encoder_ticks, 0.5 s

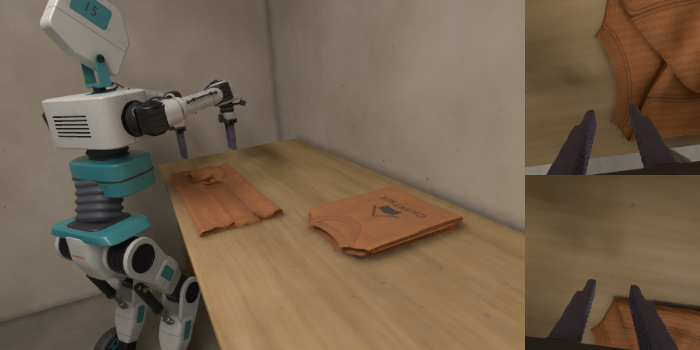R joints 97 13 -103 49 -78 86 -104, 611 -142 884, -1 -1 -100, -66 -75 1, 46. L joints 101 15 -102 92 -79 80 -147, 447 20 884, 1 -1 -100, -67 -74 0, 46. Torso joints 307. Base. Camera -761 -1068 1284, 82 47 -32, 46 -88 -10
3147,2200,874,2607,1164,3027,861,46,3201,2220,888,3096,1144,2962,377,46,307,0,0,2048

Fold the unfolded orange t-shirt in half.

3146,2206,874,2613,1162,3021,867,46,3200,2215,888,3091,1144,2963,377,46,307,-55,0,2049
